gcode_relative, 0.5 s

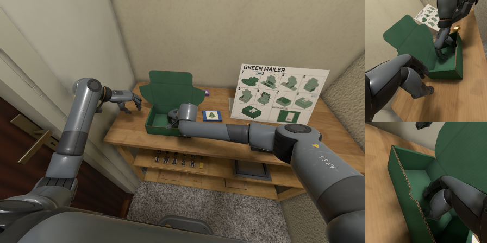R 585 124 20, 1 2 -100, 78 62 2, 34, tips 16 22 124, 26 72 125, 6 72 124, -15 72 121. L 574 323 128, 15 -11 -98, -61 77 -18, 32, tips 17 -23 124, 26 -71 125, 6 -71 124, -15 -71 121. Base. Head 8 50. Camera 125 11 616, 64 9 -77, 14 -99 0

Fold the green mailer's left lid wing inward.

T1 G91 G1 X0.0 Y0.0 Z0.0 A0.0 B0.0 C0.0 S34.7
T1 M100 (thumb) 1.3 -0.7 0.4
T2 G91 G1 X49.0 Y23.8 Z4.7 A3.3 B6.3 C29.5 S32.0
